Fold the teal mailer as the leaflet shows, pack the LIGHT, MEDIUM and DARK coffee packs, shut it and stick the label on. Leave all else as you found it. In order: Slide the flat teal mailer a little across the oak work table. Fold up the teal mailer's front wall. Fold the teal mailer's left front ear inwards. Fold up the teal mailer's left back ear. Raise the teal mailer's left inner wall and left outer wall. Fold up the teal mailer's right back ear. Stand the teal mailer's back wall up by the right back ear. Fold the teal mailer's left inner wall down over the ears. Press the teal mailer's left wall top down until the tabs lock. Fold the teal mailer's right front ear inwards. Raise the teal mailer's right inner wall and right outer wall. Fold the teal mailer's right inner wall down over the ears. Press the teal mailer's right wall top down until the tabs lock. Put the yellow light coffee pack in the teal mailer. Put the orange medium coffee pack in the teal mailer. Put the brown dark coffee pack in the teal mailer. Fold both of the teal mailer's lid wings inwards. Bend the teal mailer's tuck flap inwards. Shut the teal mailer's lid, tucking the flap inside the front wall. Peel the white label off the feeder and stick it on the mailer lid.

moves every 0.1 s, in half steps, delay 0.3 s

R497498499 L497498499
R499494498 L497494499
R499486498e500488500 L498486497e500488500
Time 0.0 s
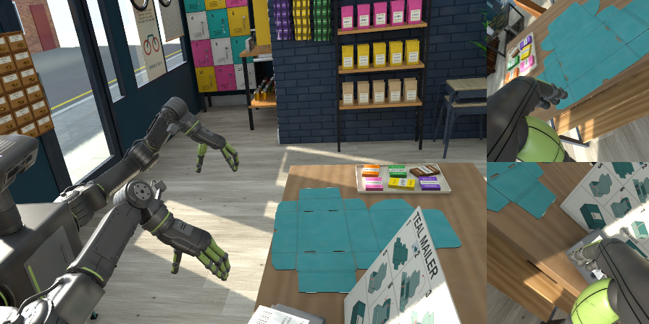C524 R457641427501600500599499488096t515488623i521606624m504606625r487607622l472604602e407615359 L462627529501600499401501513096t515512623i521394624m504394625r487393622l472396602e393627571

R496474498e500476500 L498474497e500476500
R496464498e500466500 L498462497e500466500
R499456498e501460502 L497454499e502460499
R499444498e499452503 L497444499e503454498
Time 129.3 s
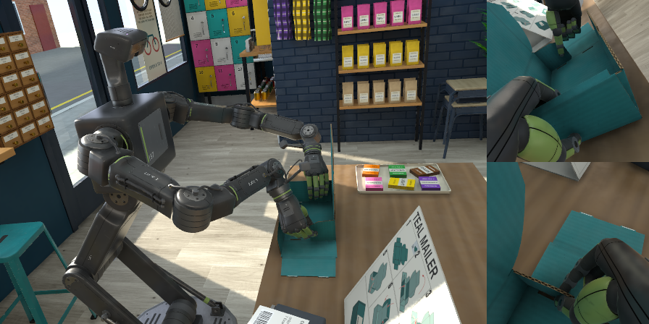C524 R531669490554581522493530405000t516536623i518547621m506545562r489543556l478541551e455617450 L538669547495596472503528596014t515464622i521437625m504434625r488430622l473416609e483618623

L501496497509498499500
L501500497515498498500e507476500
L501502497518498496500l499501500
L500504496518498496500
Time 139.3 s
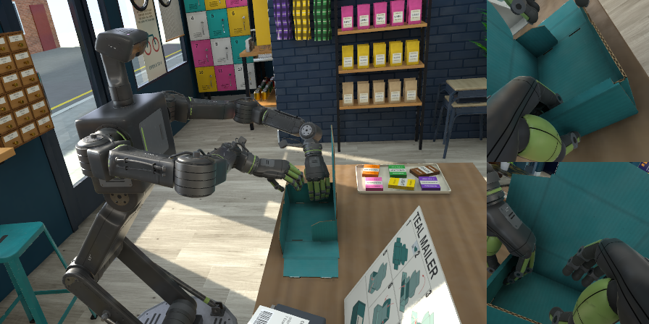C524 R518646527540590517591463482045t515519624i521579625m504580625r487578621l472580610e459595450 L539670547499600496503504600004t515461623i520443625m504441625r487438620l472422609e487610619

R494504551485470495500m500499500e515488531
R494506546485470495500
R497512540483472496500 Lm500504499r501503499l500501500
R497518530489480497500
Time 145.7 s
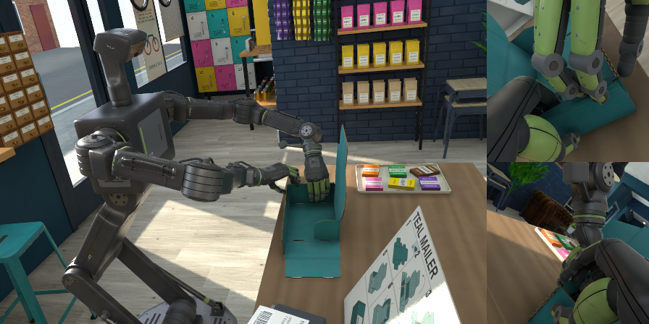C524 R519659548549584525574445539034t515524624i521570625m504575622r487569621l473572609e462603457 L539671547500600497503503600006t515461623i521441625m504439626r487437620l472435610e487610619

Lt501503500i500497500m500497500l500499500
Rm500491503 Lr500504500
Rm500491502 Lr500503500
Lt500503501i500498500r500501500
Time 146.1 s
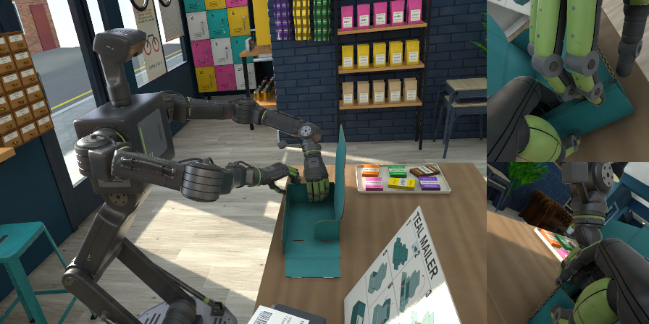C524 R519658548549583525574445539035t515523624i521571625m504574625r487571621l473574609e462603457 L538671547499600497503503600011t515463623i521439625m504436627r487434620l472432610e487610619

Rm500490501 Lt500503501m500501499r500499501l500501500
Lm500501499
Lt500502500r500499501
Rm500490501 Lt500502500
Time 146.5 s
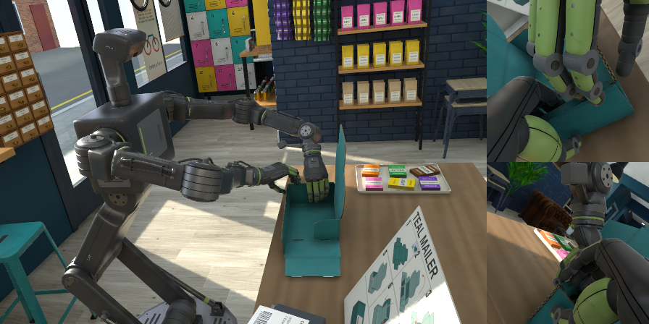C524 R519658548550583525574445539034t515523624i521571625m504573626r487571621l473574609e462603457 L538671547499600497503503600017t515467623i521436625m504434626r487437620l472432610e487610619

Rm500490500 Lt500502500
Rm500489500 L503502501
Lr500499500
L503504501
Rm501489500 L506504501
Lt500501501
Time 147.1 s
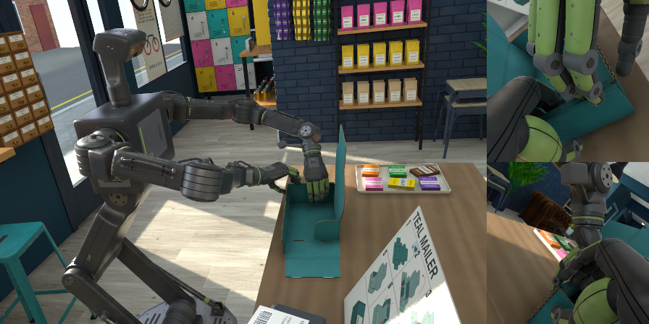C524 R519658548550583525574444539034t515523624i521571625m504572626r487571621l473574609e462603457 L538671547499600497503503600020t515470624i521436625m504435625r487435622l472433610e487610619

L503502501
hold
hold
R499524498m500489499
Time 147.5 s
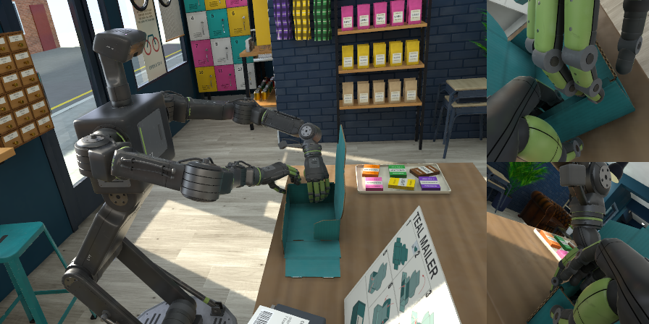C524 R519658548550583525574444538034t515523624i521571625m504572626r487571621l473574609e462603457 L539671547499600497503503600021t515471624i521436625m504435625r487434622l472433610e487610619

R496510498m500488499
R494496499
R488486500
R476478503e503476501
R469476503m500497498e502478499
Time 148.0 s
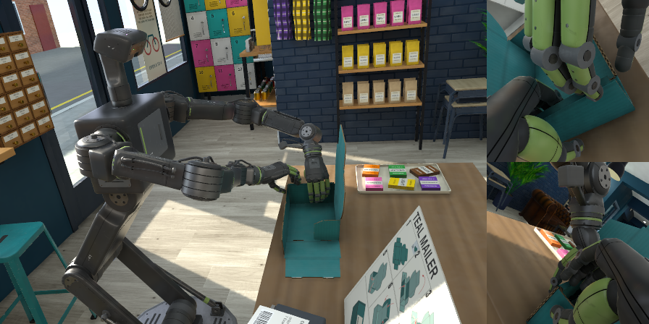C524 R519658548548584524575446539033t515523624i521571625m504571626r487571621l473574609e462602457 L539672547499600497503503600021t515471625i521436625m504435625r487434622l472433610e487611619

R478482502m499507500
Rm499510501
hold
hold
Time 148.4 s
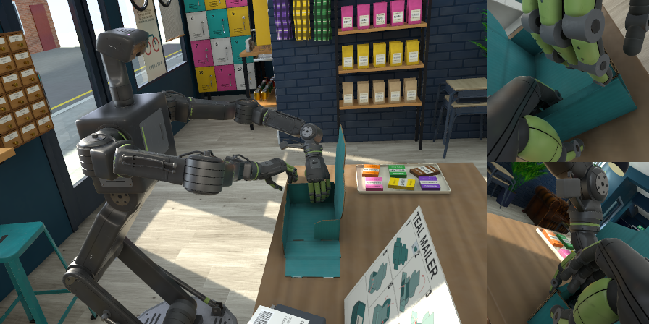C524 R515654549545586524576449539028t515523624i521571625m504561624r487571621l473574609e463597457 L539672547499600497503503600021t515471625i521436625m504435625r487434622l472433610e487610619

R500496500 L498492497497500499500
R503496501499500498500 L497488495
L496490498497502499500
hold
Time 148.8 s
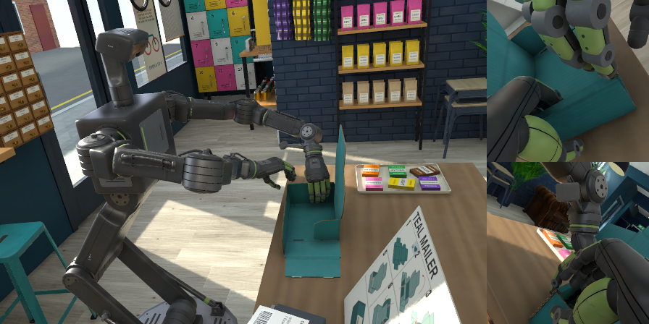C524 R515654549545586524577449539033t515523624i521571625m504570626r487571621l473574609e463597457 L539672547499600497503503600021t515471625i521436625m504435625r487434622l472433610e487610619

hold
hold
hold
hold
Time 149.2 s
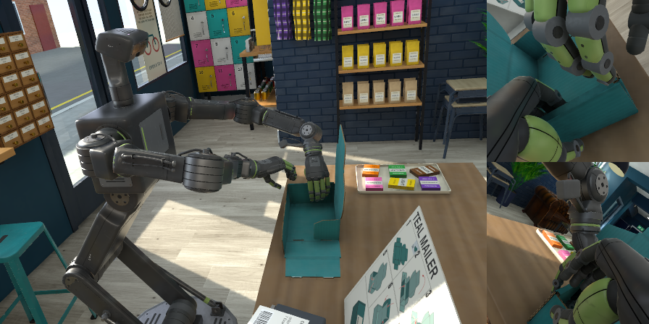C524 R516653549546586523576449539033t515523624i521571625m504570626r487571621l473574609e463597457 L539670547499600495504505600021t515471625i521436625m504435625r487434622l472433610e487610620

L496496498
L493494497
L493494497
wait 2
R486476474501502502500 L497498499
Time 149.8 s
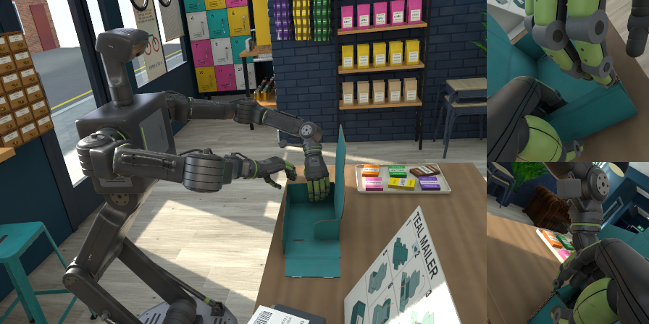C524 R516653549546586523576449539033t515523624i521571625m504570626r487571621l473574609e463597457 L539670547499600495504505600021t515471625i521436625m504435625r487434622l472433610e487610620

R473456449503506505500 Lt500502500i500498500m500498500r500498500l500498500
R468454430508512514500e468458437
R467466421511520521500m500501500r500501500e462458439 L496492498t500503500i500497500m500497500r500497500l500497500e502500496
R467478414511524526500e453464437 L497468499e504486502
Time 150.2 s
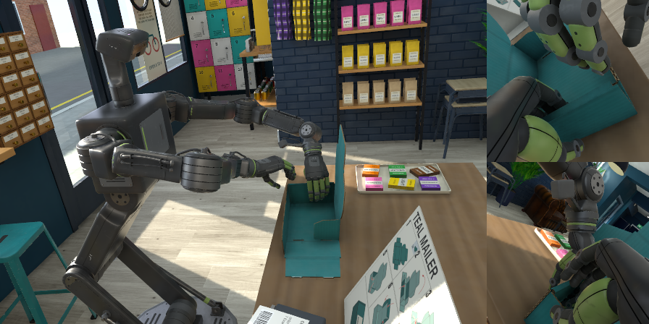C524 R513649544545586523578450537033t515523624i521571625m504570626r487571621l473574609e460594451 L539670547499600495504505600022t515472625i521435625m504434625r487434622l472432610e487610620

R467488410511524526500e446474432 L497442499t500503500i500497500m500498500r500498500l500497500
R468490404511524526500e437474429 L496428498
R468494400511524526500e429474431 L493436497500498500500i500498500m500498500r500498500
R470496399511524526500e424476439 L491448496499490503500r500499500
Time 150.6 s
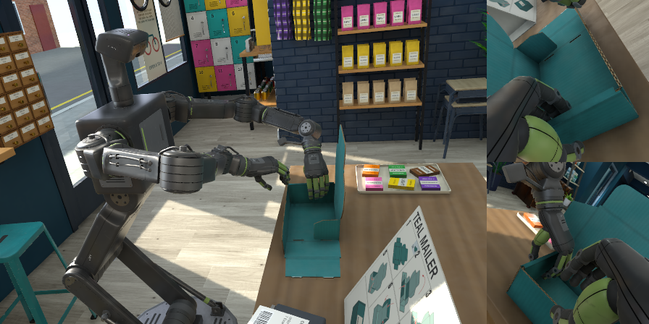C524 R506644526533591525590462520034t515523624i521571625m504571626r487572621l473574609e451586437 L538664546499600495504505600028t515475625i521432625m504432625r487431622l473429610e487607621

R469498401513524528500e420478444 L487460494499482506500
R470502408513524528500e426484454 L486470492495474508500
R473512415510522524500e434490463 L485478491494468509500t501501500i500499500l500499500
R476522423508518521500 L482490490494466509500
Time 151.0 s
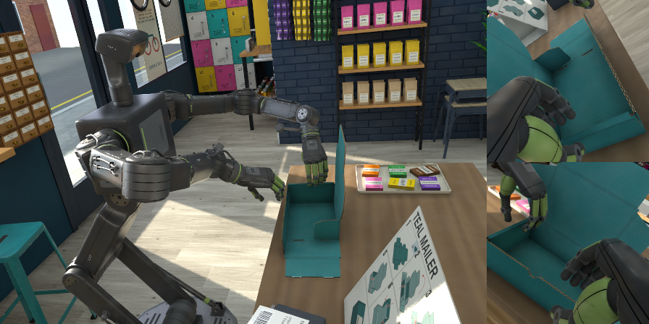C524 R500644506522594528597477503034t515523624i521571625m504571626r487572621l473574609e439583427 L537654546498600494499506600031t514476625i521430625m504430625r487429622l473428610e487602624

R479526433507514515500 L478498490495466508500
R486514459503508508500 L479496489495466508500
L479496489495466508500r500499500
L479498492494466509500
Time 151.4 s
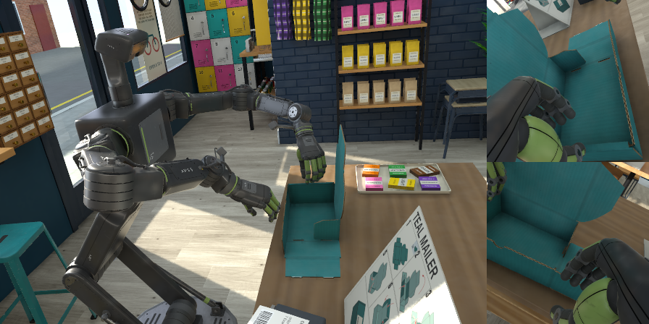C524 R495647489510594533599494487034t515523624i521571625m504571626r487572621l473574609e424581417 L533650543494599490476509597032t515477625i521429625m504430625r487430622l473427610e485599629

R499498503500500500500 L479498492494466509500
L478498490495466510500
L476496489495464510500t500501500m500499500l500499500
L476496489495464508500e499484503
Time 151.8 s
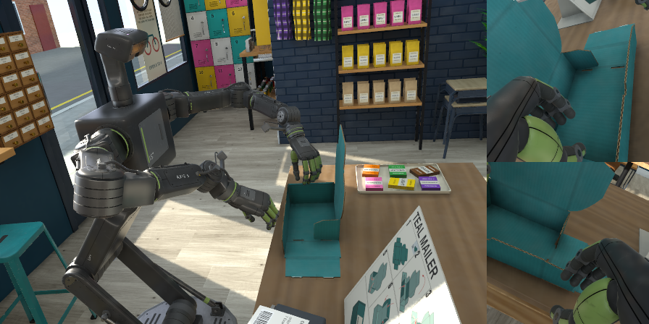C524 R494649485509594533599496484034t515523624i521571625m504571626r487572621l473574609e419582415 L529650541491598484452510587033t515477625i521429625m504430625r487429622l473427610e483597633

L476496489495466508500e499484503
L479496489494466509500
L479498489495466510500i500499500r500499500
L476498489495464510500
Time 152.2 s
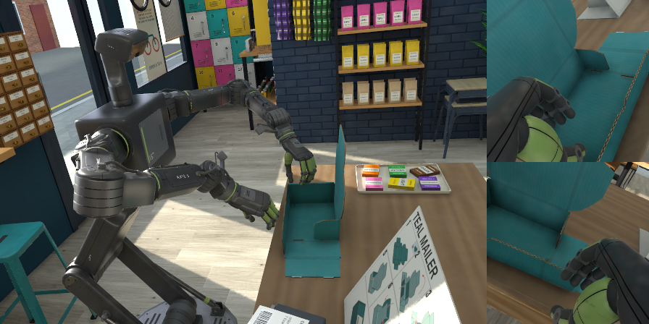C524 R494649485509594534599497484034t515523624i521571625m504571626r487572621l473574609e419582415 L524650538489597477429509570034t515477625i521429625m504429625r487429622l473426610e482593635

L476498489494464509500
L476496489494466509500
L476496489494466509500t500501500m500499500l500499500
L476496489494466509500
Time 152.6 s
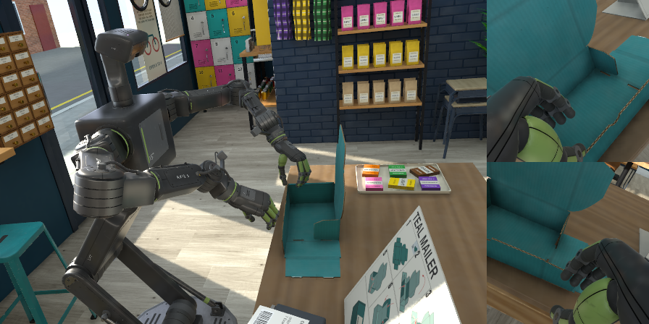C524 R494649485509594534599496484034t515523624i521571625m504571626r487572621l473574609e419582415 L520650535489595471414506551034t515478625i521429625m504429625r487428622l473426610e482594635

L478498490495468508500
L487498494497480507500
L494498499499492503500
hold
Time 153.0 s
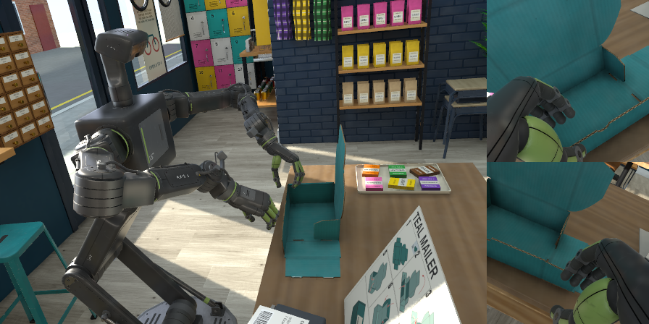C524 R494649485509594534599496484034t515523624i521571625m504571626r487572621l473574609e419582415 L515649533491593465404502528035t515478625i521428625m504428625r487428622l473426610e483598633

hold
hold
hold
R499498503 L499498503
hold
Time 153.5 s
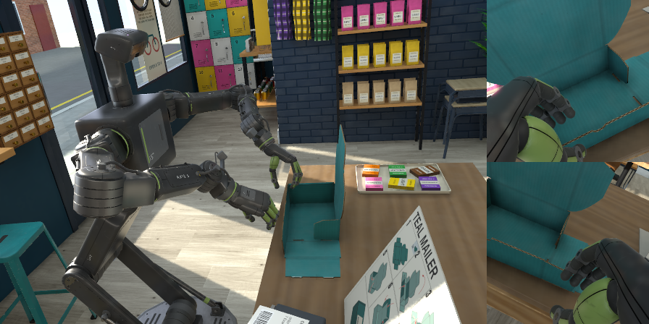C524 R494649485509594534599496484034t515523624i521571625m504571626r487572621l473574609e419582415 L514649532492593464402500522035t515478625i521428625m504428625r487428622l473425610e484599631

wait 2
L498524501t500499500i500501500m500502500r500501500l500502500e501506497
L498550501t500498500m500501500r500503500l500503500
L498564501t500493499i500503500m500502500
L500558500t500498500i500501500
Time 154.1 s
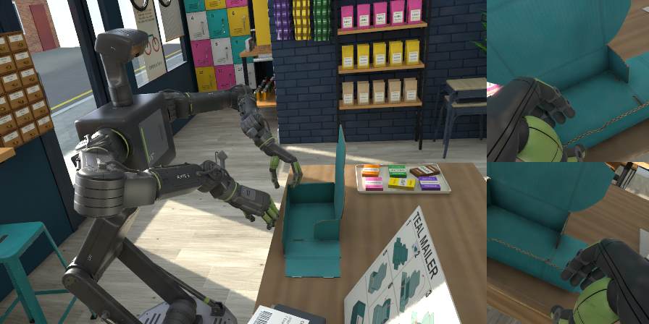C524 R494649486509594534599496484034t515523624i521571625m504571626r487572621l473574609e420582416 L515649532492593463403500522035t515478625i521428625m504428625r487428622l473425610e484599631

L497536499t500494499i500503500m500502500
Lt500501500i500501500
hold
Lt500501500r500503500l500503500
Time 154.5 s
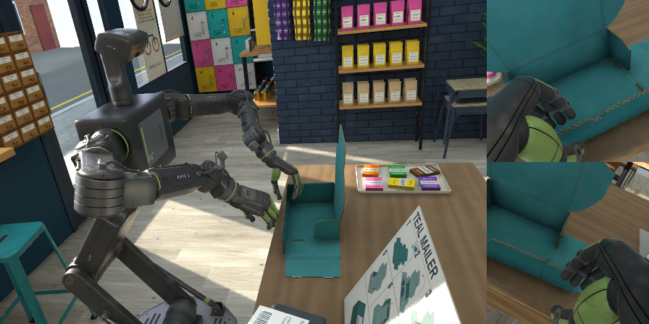C524 R494649485509594534599496484034t515523624i521571625m504571626r487572621l473574609e420582416 L515661532491593464403500522029t515474624i521431625m504430625r487430622l473428610e484605631

Lt500495499i500503499m500502499
Lt500498500i500502500m500503500
Lt500494499i500504499m500502499
Lt501489497i500506499m500503499
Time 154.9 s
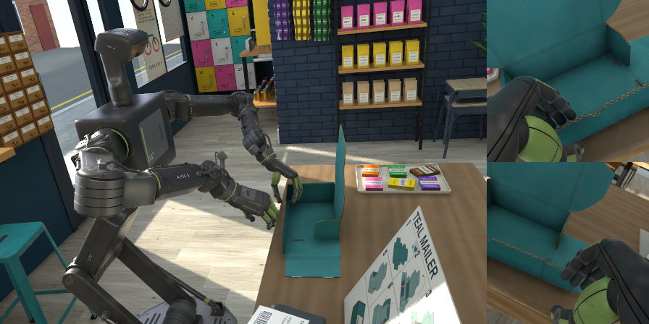C524 R494649486509594534599496484034t515523624i521571625m504571626r487572621l473574609e420582416 L515663532492593464403500522028t515474624i521432625m504431625r487431622l473429610e483606630

Lt500499500i500501500m500501500
Lt500496499i500502500m500502500r500503500l500503500
Lt499504502i500498501m500499501
Lt501493498i500504499m500502499
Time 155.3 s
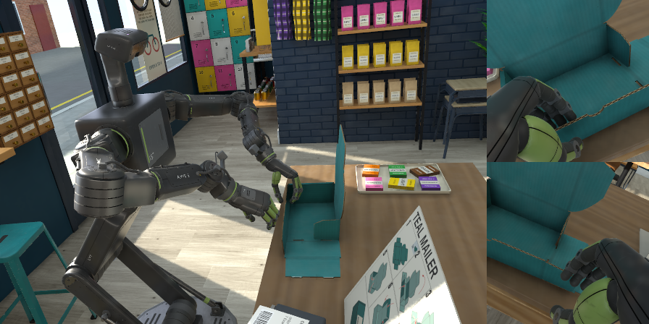C524 R494649485509594534599496484034t515523624i521571625m504571626r487572621l473574609e420582416 L515663532492593464402500522018t515468623i521436625m504434624r487433622l473431610e483606630

Lt500501501i500501500m500501500
Lt501493498i500505499m500503499r500503500l500504499
Lt499503502i500501501m500503501
Lm500503501
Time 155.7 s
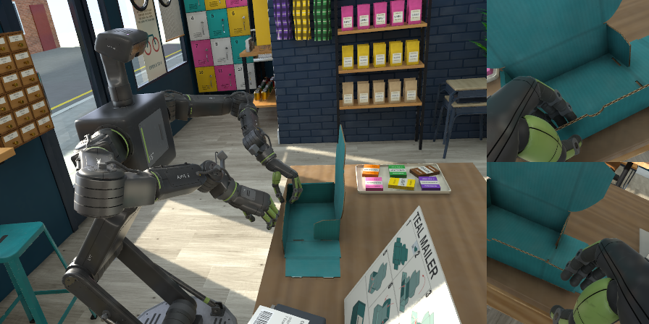C524 R494649485509594534599496484034t515523624i521571625m504571626r487572621l473574609e420582416 L515663532492593464402500522013t516464623i521438625m504435624r487436622l473434610e483606630

Lt500501500i500499500m500499500
Lt501489496i500506498m500503499r500503500l500503500
Lt500498500i500501500m500501500
Lt501490497i500506498m500504499
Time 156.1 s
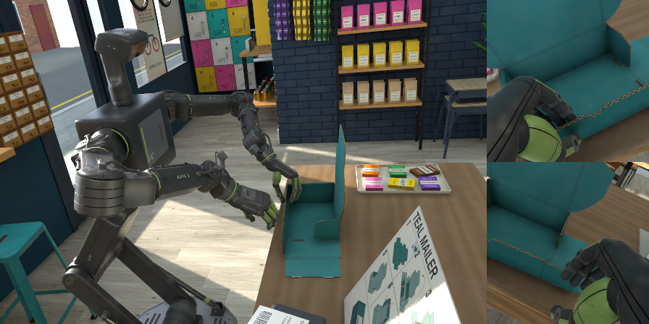C524 R494649485509594534599496484034t515523624i521571625m504571626r487572621l473574609e420582416 L515663532492593464402500522011t515465624i521440625m504438625r487439622l473437609e483606630

Lt502482492i499510496m501506498r500503500l500503500
Lt503474487i499515494m501508497r500503500
Lt503478489
Li500515494r501505498
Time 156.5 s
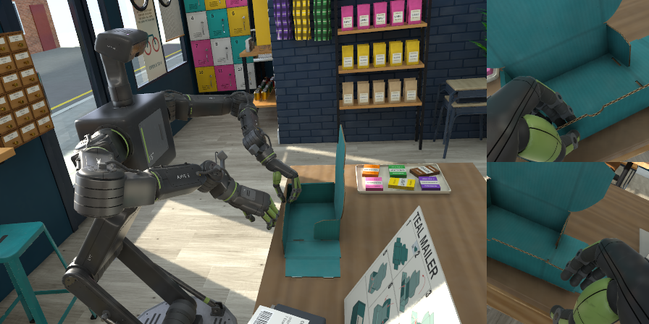C524 R494649485509594534599496484034t515523624i521571625m504571626r487572621l473574609e420582416 L515663532492593464402500522004t516460623i521442624m504440625r487442622l473440609e483606630

Lt503478489i500516494m500506498l500502500
Lr501505498
L499498503t502477488m500506497r500504499
Lt502476488i498517493m500507497r500503499l500502500
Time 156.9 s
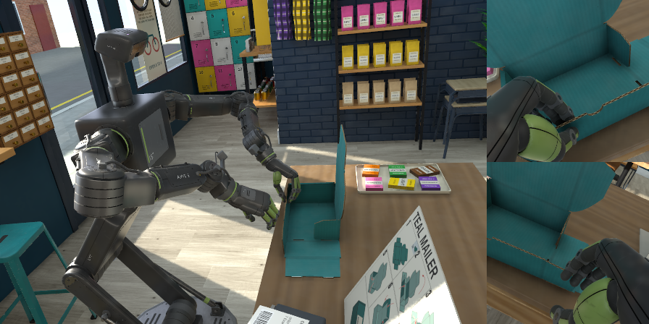C524 R494649485509594534599496484034t515523624i521571625m504571626r487572621l473574609e420582416 L515663532492593463402500522000t516456622i522444624m505444624r488444621l473443609e483606630

hold
hold
R499528503 L498502501
R501556502 L498506501
R503570501e519536504 L498510501
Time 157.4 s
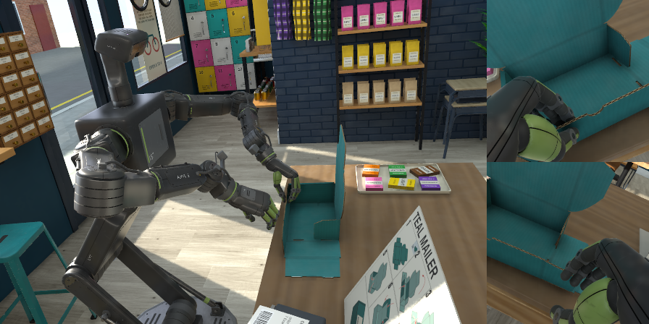C524 R494649485509594534599496484034t515523624i521571625m504571626r487572621l473574609e420582416 L515663532492593463402500522000t516457622i520444625m504444624r487445622l473445609e483606631

R503562501t500496500i500503500m500503500r500503500l500503500e518532505 L498514501
R503538498e513520506 L498518501
R504512495t500494500i500505500m500505500r500505500l500505500 L497520502
R508500495i500504500l500504500 L496522500
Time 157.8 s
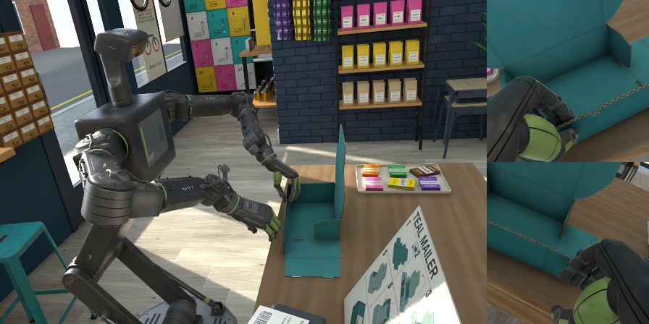C524 R495660486509594534599497484034t515523624i521571625m504571626r487572621l473574609e422587416 L515663532492593463403501522000t516457622i520444625m504444624r487445621l473445609e483606631

R508500495t500495500i500505500m501505500r500505500l500505500
R508498495t500496500i500504500m501504500l500504500
R507498493t500495500i500505500m500505500r500505500l500505500
R507498493t500496500i500504500m500505500r500504500l500504500
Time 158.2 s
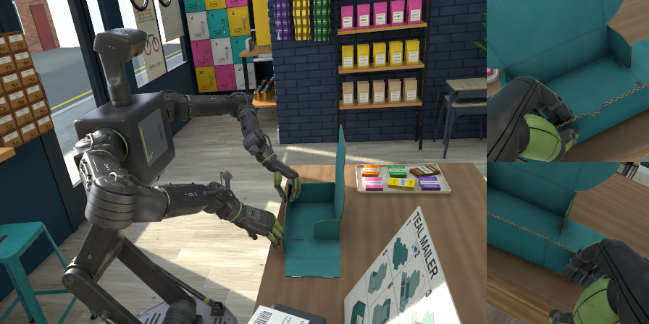C524 R496664485509594534599496484045t515517624i521576626m503576626r487577621l473579609e424590417 L515663532493592463403502522000t516457622i520444625m504445624r488445621l473445609e483607630

R508498495t500495500i500505500m500506499r500505500l500504500
R514498496m500507499
R520498497t500497500i500503500m500506499r500503500
R532496501m500505500l500502500
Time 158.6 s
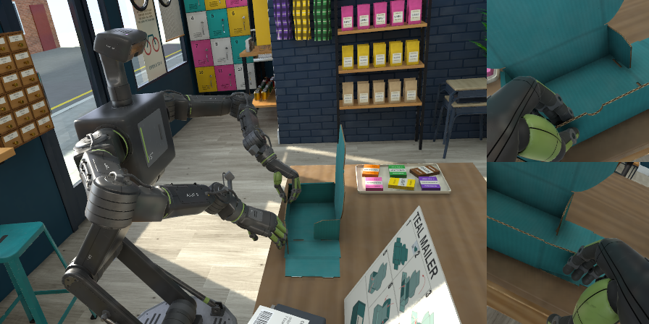C524 R498664483509594534599496484056t515511624i521582626m504582625r487583622l473585609e424589417 L515663532493592463402502522000t516457622i520444625m504445624r488445621l473445609e483607630

R542496507t501500500i501500500m500503500r501500500l500501500
R547498515t500501500i500499500
R543498523t500502500i500499500m500497501r500498500l500498500
R538498530t500506500i500499500m500499501l500498500e543496527
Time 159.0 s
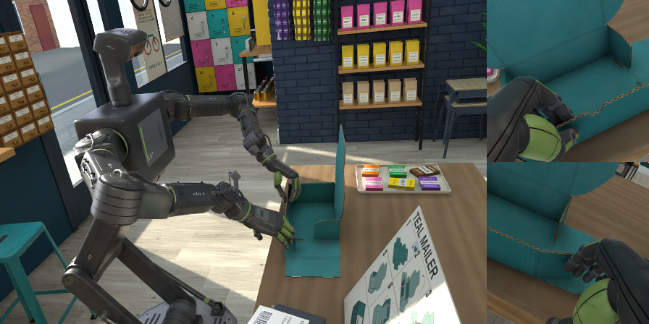C524 R503663483509594534599496484063t515509624i521585626m504587625r487586622l472588609e427589418 L515663532493592463402502522000t516456622i520444625m504445624r488445621l473445609e483607630

R532498532t500511500i500496500m500497500e541494528
R518498522t500500501i500501500m500497500
R505498508t500497500i500503500
Ri501505500
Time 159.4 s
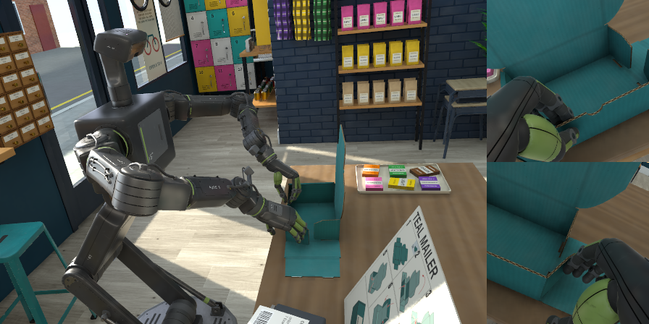C524 R511663489509594534599497484057t515512624i521581626m504586626r487584622l473586609e435588423 L515663532493592463402502522000t516456622i520444625m504445624r488445621l473445609e483607630

Ri501504500
R499498503t500501500i501500500r500497500l500498500
R506498517t500505500i500497500m500499500
R511500533499500503500t501511499i500493499m500497499r500495500l500496500
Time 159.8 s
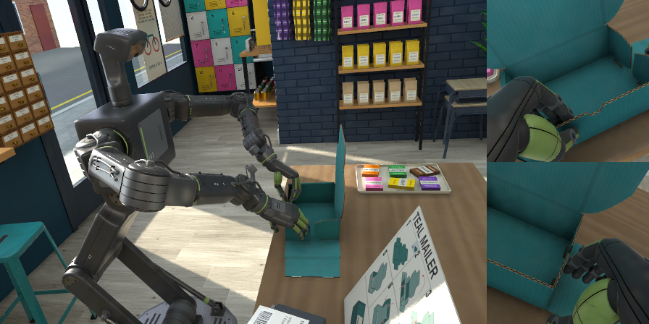C524 R513663491509594534599497484057t515511624i521582625m504583625r487584622l473586609e438588426 L515663532493592463402502522000t516456622i520444625m504445624r488445621l473445609e483607630

R512500538t501521497i500488499m500494499
R507498531t501522496i500487499m500492499r500495500l500495500
R503498524t501521495i500487498m500491499
R502498522m500493499r500493500l500493500
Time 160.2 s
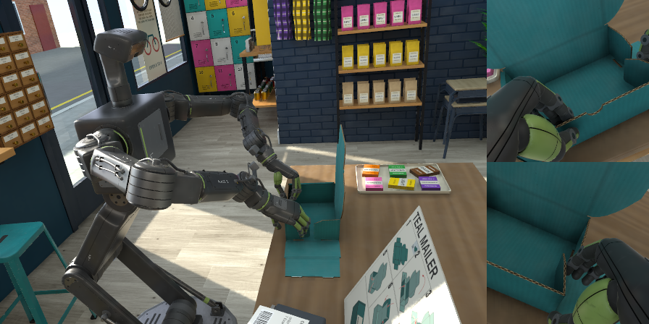C524 R514663495508594533599498484047t516518624i521578625m504582625r487580622l473582609e441588428 L515663532493592463402502522000t516456622i520444625m504445624r488445621l473445609e483607630

R503498520t503511497i500492498m500493499r500491500l500491500 Lt503475487i500516493r501503499
R502496518500500500500t503507499i500495500m500495500r500491500l500491500
R499496517t504505499r500494500l500494500
R499498517t504508498i500497500m500497500r500496500l500496500
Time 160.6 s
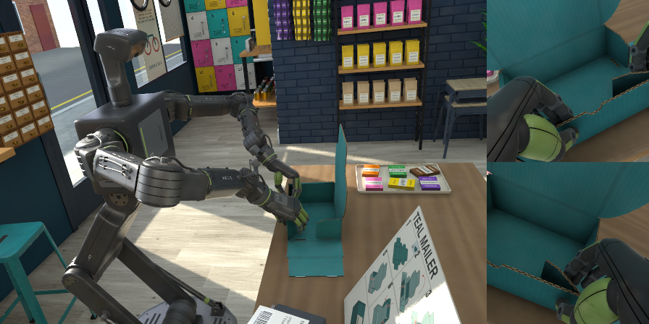C524 R515663500507594533599498484019t514534621i521565623m504571624r487572622l472574609e445589431 L516663532493592463402502522000t516456622i520444625m504445624r488446621l473446609e483607630

R499498513t503509497i500496499
R496498509t502511497i500495499m500498500
R496498509t503515494i500493497m500497499
R497496511t503515494i500493498m500497499
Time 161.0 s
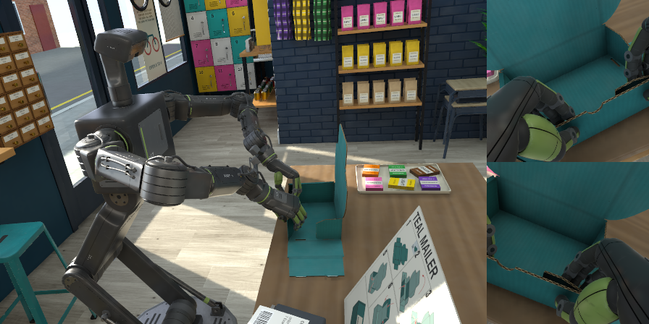C524 R515663503507594533599498484014t516536621i521562624m504567624r487566622l472568609e446589433 L516663532493592463402502522000t517456622i522444625m504445624r488446621l473446609e483607630

R497496511t504515493i500493497m500497499e507492507
R497496511t504518493i500488496m500494499r500497500l500497500e507492507
R497496514t505517493i500487496r500495500l500495500e506498506
R496496517t505517493i500486495m500495499
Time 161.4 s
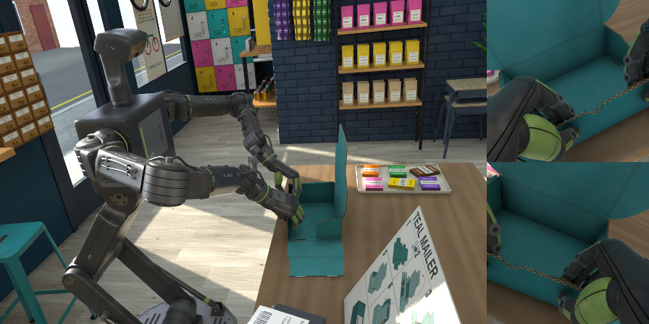C524 R514663505507594533599498483006t514541620i521560623m504564623r487565622l472567609e447590433 L516663532493593463402502522000t517456622i522444625m504444624r488446621l473446609e483607630

Rt506518492i499483494m500495499r500496500l500496500
hold
Rm500495499r500498500
Rt507519492i500483494m500494498r500498500l500498500
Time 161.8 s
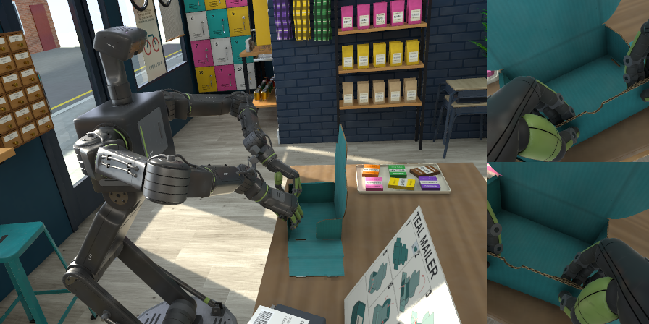C524 R514663505508594533598498483004t514542620i521561624m504561623r487561622l472563609e448589434 L516663532493593463402502522000t517456622i522444625m504445624r488446621l473446609e483606630

R495498515
Rt507516493i500485495r501496498
R497498511t506510497i501489497m501496499
R498498508t505506498i501492498m500498499r500497499
R499500506t502502499i500498499m500499499r499500500
R499500503t499501500i499501500m500501500r499502501l500501500
R500500500t499499499i499503500m500503500r500504501l500503500 L491520501
